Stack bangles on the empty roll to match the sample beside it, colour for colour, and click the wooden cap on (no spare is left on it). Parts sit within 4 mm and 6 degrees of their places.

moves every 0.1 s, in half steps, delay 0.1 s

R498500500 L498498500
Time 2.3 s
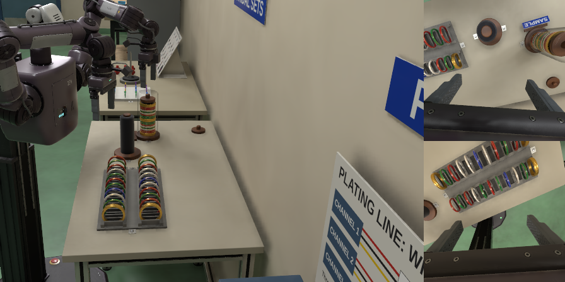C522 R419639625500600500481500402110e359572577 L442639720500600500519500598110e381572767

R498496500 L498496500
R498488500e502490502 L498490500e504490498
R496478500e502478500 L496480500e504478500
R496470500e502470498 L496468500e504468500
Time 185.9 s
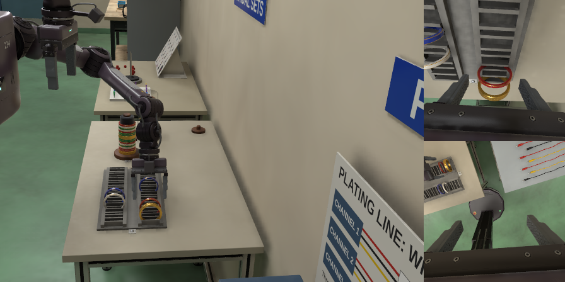C522 R420581519500600500495500400110e368515463 L460701596506593463599499514086e402606665

L500534497e511512483
L500520497
hold
hold
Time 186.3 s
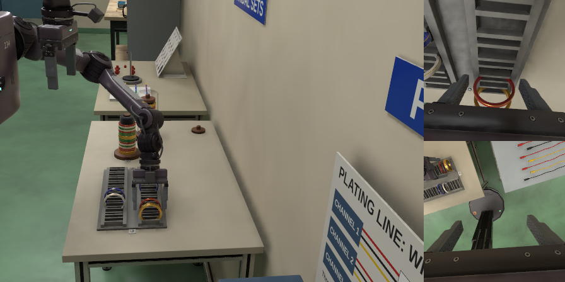C522 R420581519500600500495500400110e368515463 L460709595506591460599501516086e403609662

hold
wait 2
L497498500
L499498502500500500476
hold
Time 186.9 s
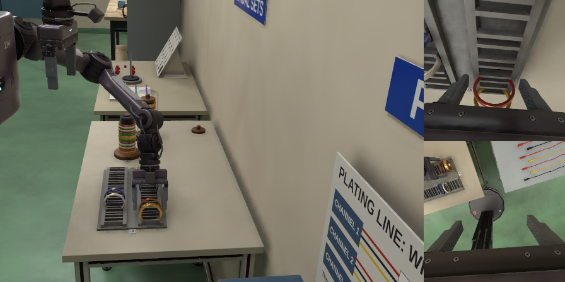C522 R420581519500600500495500400110e368515463 L460709595506591460599500516086e403609662

hold
hold
hold
hold
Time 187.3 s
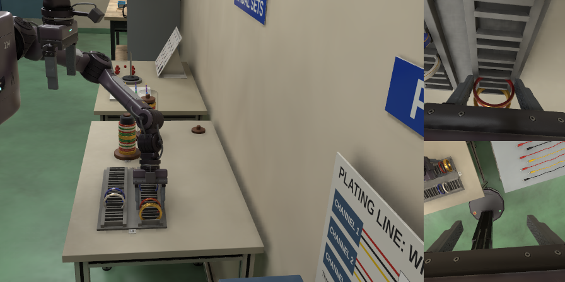C522 R420581519500600500495500400110e368515463 L461709596506591460599500516068e403609662

L498494499
L497472500501500498492
L497446500503500497500
L496428502512508494500
L497418507522514489500
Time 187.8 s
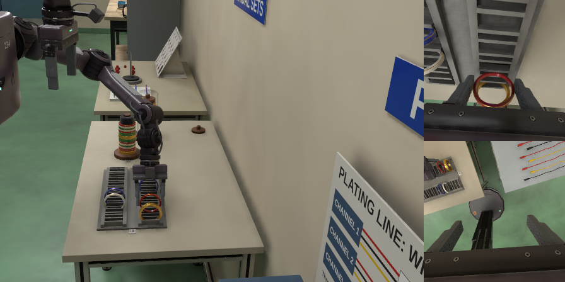C522 R421581519500600500495500400110e368515463 L461703596507592461599499516068e402607664

L492420527526518487500
L484428552528520487500
L478444569530520485500
L473460581528520484500
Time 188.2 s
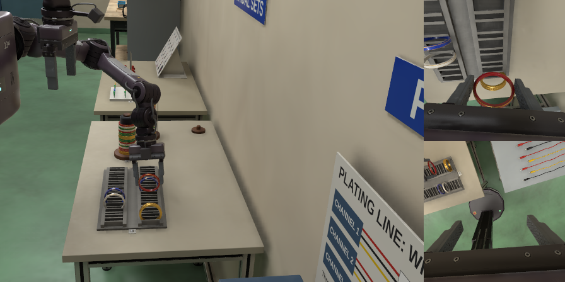C522 R420581519500600500495500400110e368515463 L459686602512597477599488502068e401598669

L471474587528520484500
L470480589530520485500
L470482589530520485500
L473484588527518486500
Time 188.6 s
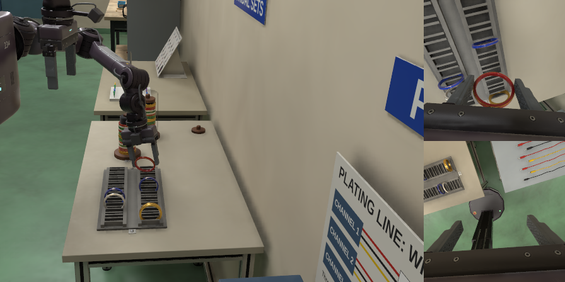C522 R420581519500600500495500400110e368515463 L453680621522597496596478483068e391592678

L473484588528518484500
L471484587530520485500
L470484586530520485500
L470482586528518484500
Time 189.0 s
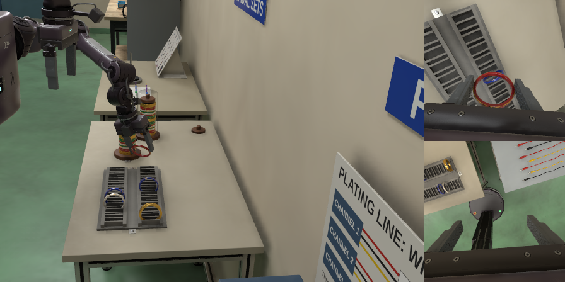C522 R420581519500600500495500400110e368515463 L447676641533593513589473464068e377586685

L471482587528518484500
L472482586528520484500
L471484584528520484500
L471482584528520484500e416454496
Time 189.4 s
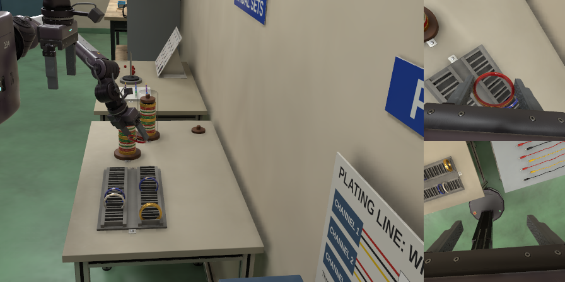C522 R420581519500600500495500400110e368515463 L441673661547585526579473445068e358577689

L471482584528520484500e425458491
L472480586528520484500
L471482584528520484500
L472482586529520483500
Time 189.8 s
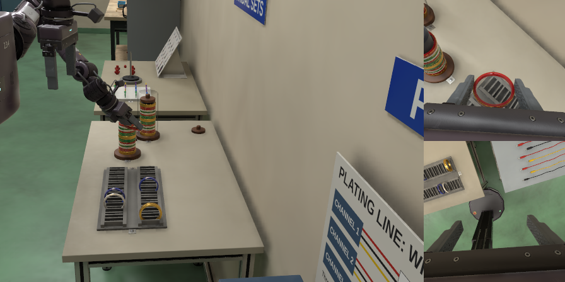C522 R420581519500600500495500400110e368515463 L435670680560572535567478429068e342567687

L472484586529520483500
L471486584529520483500
L474492577527518486500
L476496568524516486500
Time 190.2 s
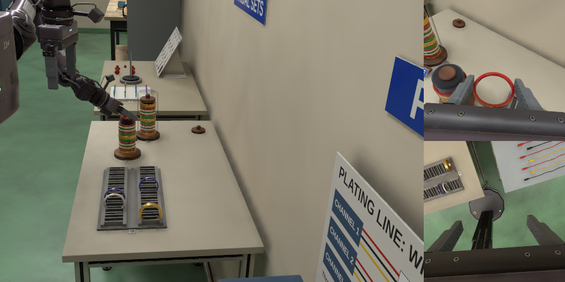C522 R420581519500600500495500400110e368515463 L429667699573556539554488416068e341562686

L478500559520514488500
L481500552518512491500
L485502542513508493500e511522506
L486502530507504495500
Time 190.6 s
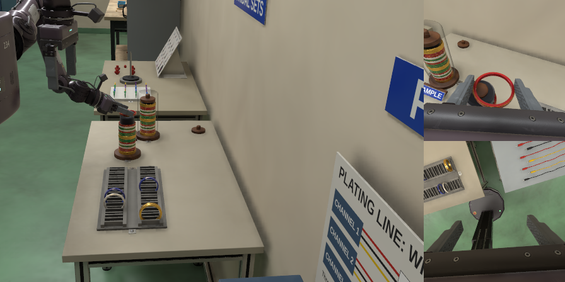C522 R420581519500600500495500400110e368515463 L424667713582544538543498410068e345565687

L492498517
hold
hold
hold
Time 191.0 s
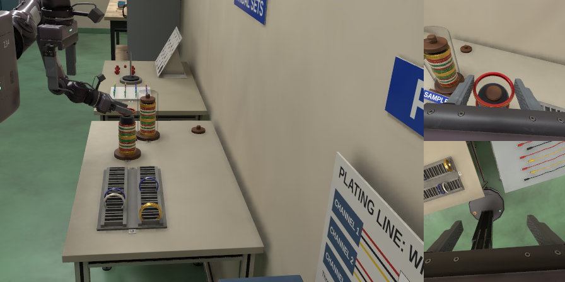C522 R420581519500600500495500400110e368515463 L423667718583541537541500409068e345567688

L498508496503500500500
L498520496
L497532497
L498536499
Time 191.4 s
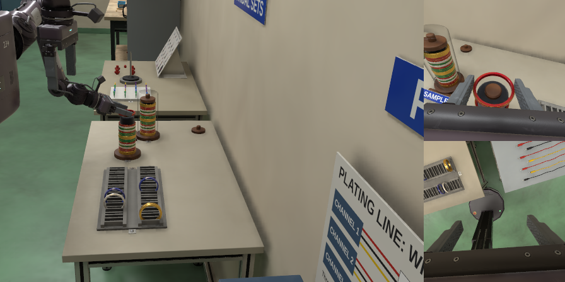C522 R420581519500600500495500400110e368515463 L423670718583540538541501409068e347569688

L498534499
L497526497500500500518
L497514497
hold
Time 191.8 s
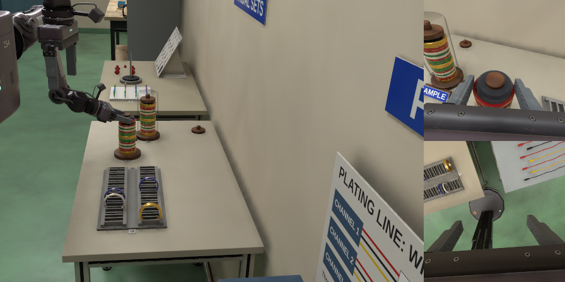C522 R421581519500600500495500400110e368515463 L423677718583540538541501409068e353576689

L497498497
hold
hold
hold
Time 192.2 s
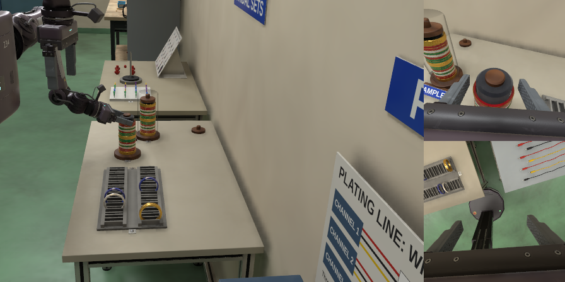C522 R420581519500600500495500400110e368515463 L423678718583540538541501409086e354576689

hold
L468498485500498500500
L441498468497496503500
Re502500504 L443502449488492508500e493478499
L463506432478486511500
